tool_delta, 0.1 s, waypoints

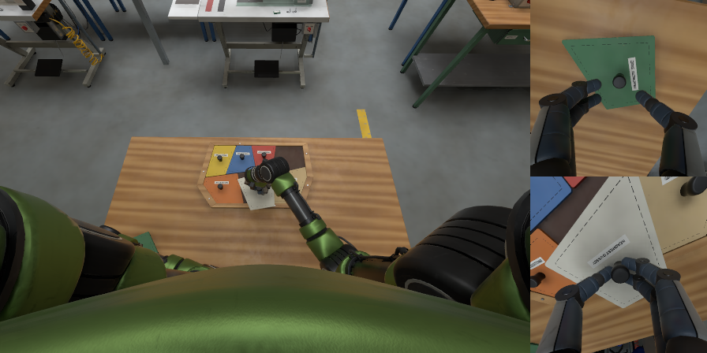R -28 838 315, 4 100 -2, 94 -4 -35, 7, tips 0 -14 144, 12 12 146, -12 9 146. L -513 850 70, 5 100 0, -100 5 -6, 48, tips 0 33 145, 12 -32 147, -12 -32 147. Base. Head 0 66. Camera 1781, 0 91 41, 100 0 0

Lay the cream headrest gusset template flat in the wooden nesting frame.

R531468532497502520493t500507497i500492497m500495498 L501500500500500500501t500500500i500500500m500500500 B500500500 E501500
